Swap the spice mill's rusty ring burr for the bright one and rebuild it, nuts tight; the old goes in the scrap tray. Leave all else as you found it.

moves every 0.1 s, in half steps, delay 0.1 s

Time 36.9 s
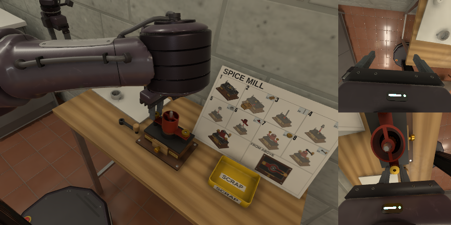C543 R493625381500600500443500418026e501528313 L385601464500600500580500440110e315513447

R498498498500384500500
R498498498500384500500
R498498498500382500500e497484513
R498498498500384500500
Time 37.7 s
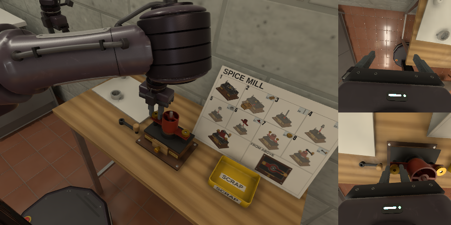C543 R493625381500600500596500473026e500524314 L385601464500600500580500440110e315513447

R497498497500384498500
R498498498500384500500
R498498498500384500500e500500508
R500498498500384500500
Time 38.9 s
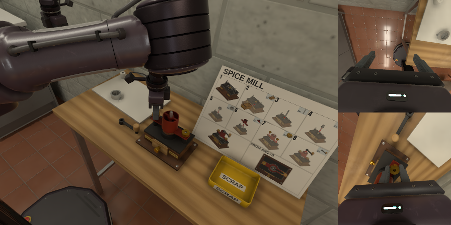C543 R493624381500600500497500600026e500521315 L384601464500600500580500440110e315513447

R494476501500548500500e498492502
R488460511500592500500e499494504
R472476532502610500500e497502535
R456504552500614500500e497510564
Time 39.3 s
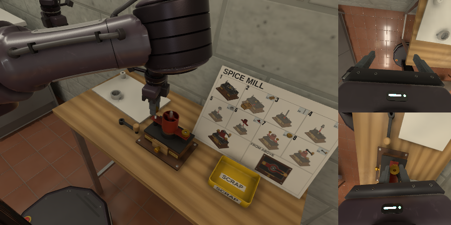C543 R490619385500600500553500585026e500521317 L385601464500600500580500440110e315513447

R448530564500614500500e496524578
R446548565500612500500e492540586
R451562557502614500500e490548576
R457570550502614500500
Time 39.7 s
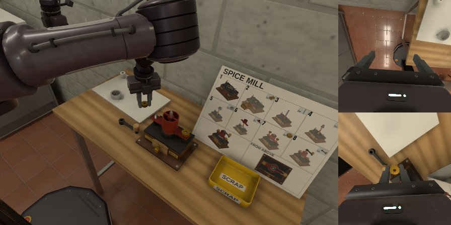C543 R480627398500600499597500525026e498526330 L384601464500600500580500440110e315513447

R471576535502614500500
R481578518502614500500
R491562506502614500500
R498540500502606500516
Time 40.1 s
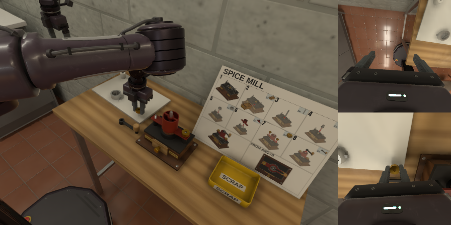C543 R474645405500600500574500432026e496543342 L384601464500600500580500440110e315513447

R502518498502566500500
R501504496500522500500
hold
hold
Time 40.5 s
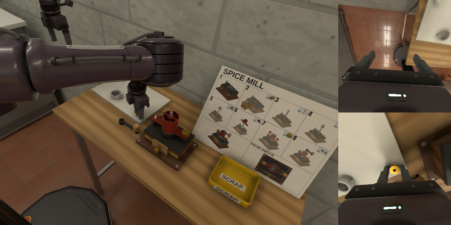C543 R475648405500600500551500414040e495546341 L384601464500600500580500440110e315513447

hold
hold
R500498498
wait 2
R501470496500544500500e503488495
R506438491500588500493
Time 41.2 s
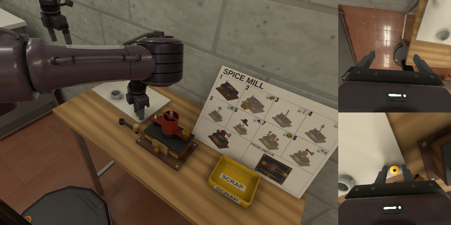C543 R474647405500600500547500412042e496545341 L384601464500600500580500440110e315513447

R525416472502602500500e518466457
R545406454500602500500e519432445 Le507498503
R559406440500602500500e513410438
R564412433498602500500e507416429
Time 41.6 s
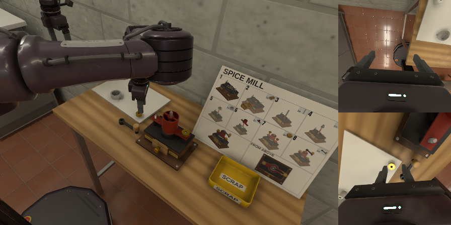C543 R482628398501600501472501404035e500531328 L384601464500600500580500440110e315513447

R567416431498602502500e502436422
R569418430500602502500e496452423
R569418430500602500500e492460424
R569422428498602500500e490472433
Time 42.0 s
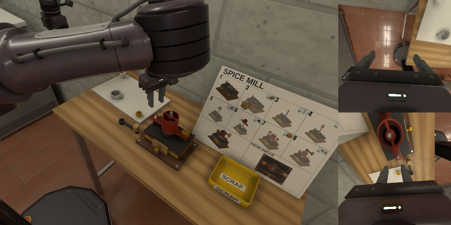C543 R495612385500600501417501444035e500521314 L384601464500600500580500440110e315513447

R572434427498602502500e489484439
R574454427498602502500e489492447
R564494437498602500500e494506460
R549534451500602500500e500526473
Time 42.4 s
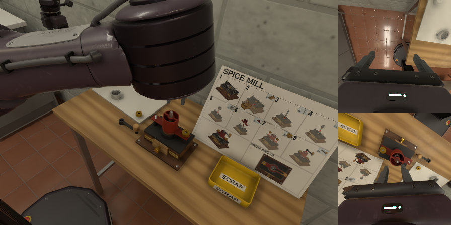C543 R511598369500600501402499520035e497518298 L384601464500600500580500440110e315513447

R532574467498602500500
R518598480498602498500
R506590491500602498500
R500564498502594500500
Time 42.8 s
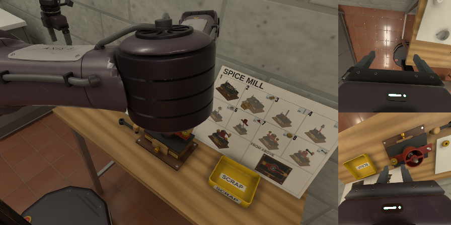C543 R520612362500600500445500584035e498525294 L385601464500600500580500440110e315513447

R498532498502558500500
R498508498500520498500
hold
hold
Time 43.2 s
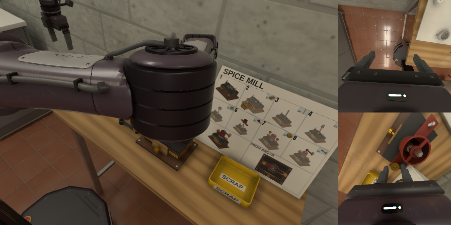C543 R520621361500600500488500599035e499528294 L385601464500600500580500440110e315513447

R498508498
R498516498
R498518498
R498516498500500500483
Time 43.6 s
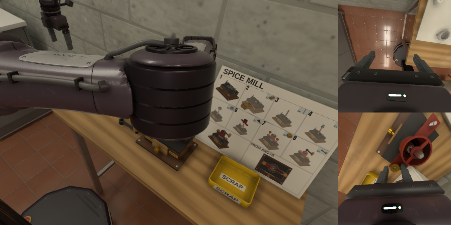C543 R520623361500600500488500599035e499529295 L385601464500600500580500440110e315513447

R498510498
hold
hold
hold
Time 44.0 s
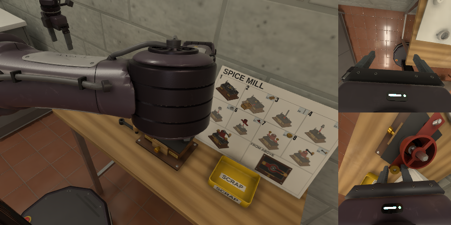C543 R520626362500600500488500599027e499530296 L385601464500600500580500440110e315513447

hold
hold
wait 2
R498498498500450500500
R498498498500400500500
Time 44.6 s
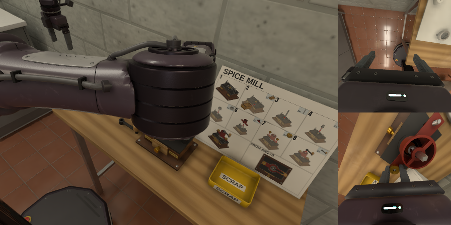C543 R520626362500600500482500598026e499530295 L385601464500600500580500440110e315513447

R497498497500386500500
R497498497500386500500
R497498497500384500500
R497498497500384500500
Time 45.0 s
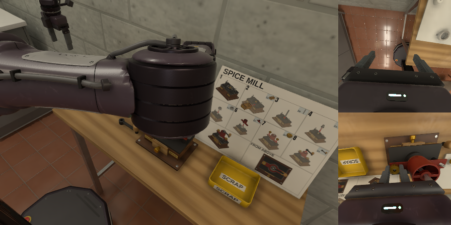C543 R520626362500600500413500549026e499529295 L385601464500600500580500440110e315513447

R497498497500384500500
R497498497500384500500
R497498497500384500500
R497498497500384500500
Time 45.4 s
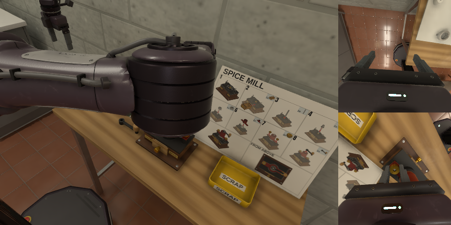C543 R520626362500600500412500453026e499529296 L385601464500600500580500440110e315513447

R497498497500386500500e501506506
R497498497500386498500
R497498497500384498500
R498498498500384500500
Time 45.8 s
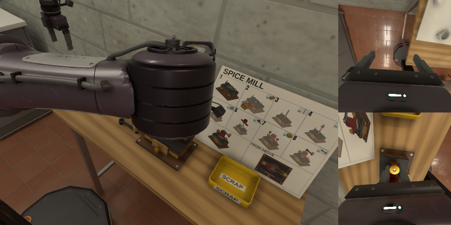C543 R520626362500600500470500405026e499529295 L385601464500600500580500440110e315514447

R498498498500384500500
R498498498500384500500
R498498498500384500500
R498498498500384500500
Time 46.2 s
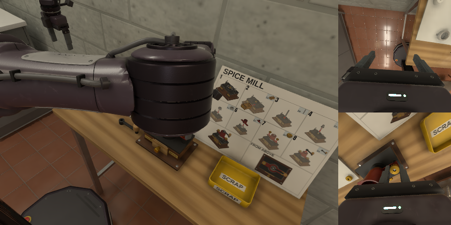C543 R520626362500600500555500417026e499529296 L385601464500600500580500440110e315514447

R498498498500384500500e503506503
R498498498500386500500
R498498498500386500500
R498498498500384500500
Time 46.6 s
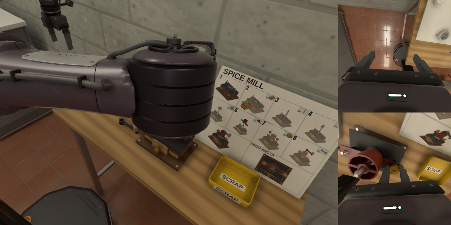C543 R520626362500600500600500490026e499529296 L385601464500600500580500440110e315513447

R498498498500384500500
R498498498500384500500
R498498498500384500500
R498498498500392500510
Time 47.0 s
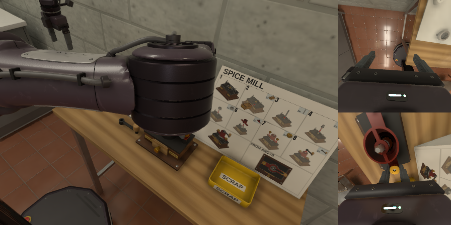C543 R520626362500600500570500572026e499528296 L385601464500600500580500440110e315513447

R498498498500434500509
R498498498500478500500
hold
R498498498
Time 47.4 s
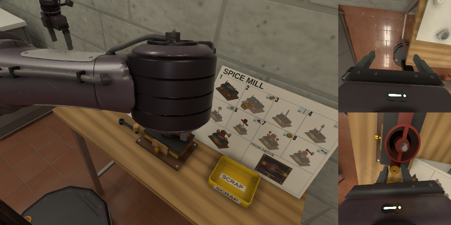C543 R520626362500600500535500594035e499528296 L385601464500600500580500440110e315513447

hold
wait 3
R498498498502550500500
R498498498502600500500
R498498498500614500500
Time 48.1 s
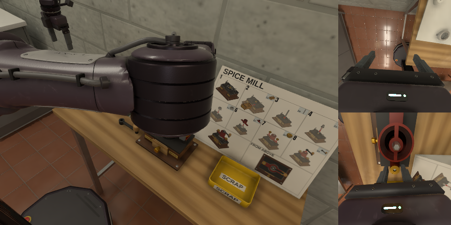C543 R520626362500600501559500581035e499529295 L385601464500600500580500440110e315513447

R498498498500616500500e502502508
R498498498500616500500
R498496500500616500500
R498498498500616500500
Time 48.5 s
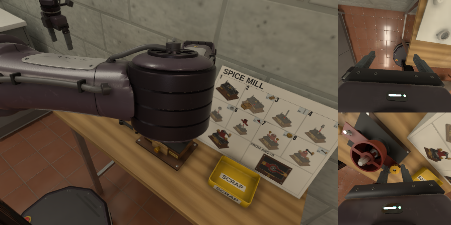C543 R520626362500600500600500494035e499531295 L385601464500600500580500440110e315513447

R498500498500616500500
R498498498500616500500e502500508
R498498498500616500500
R498498500502616500500
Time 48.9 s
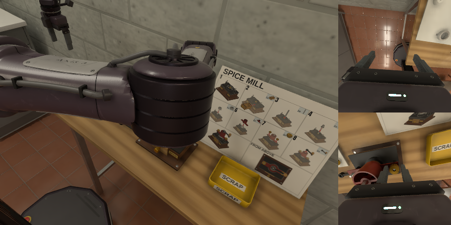C543 R520626361500600500566500425035e499532295 L385601464500600500580500440110e315513447

R498498498500616500500
R498498498500616500500
R498498498500616500500e502504508
R498498498500616500500
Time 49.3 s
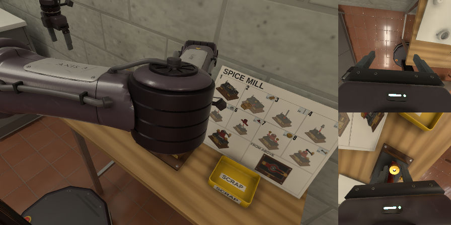C543 R520626361500600500472500404035e499534294 L385601464500600500580500440110e315513447

R498498498500616500500
R498500498500618500500e502504508
R498498498500616500500
R498498500500616500500
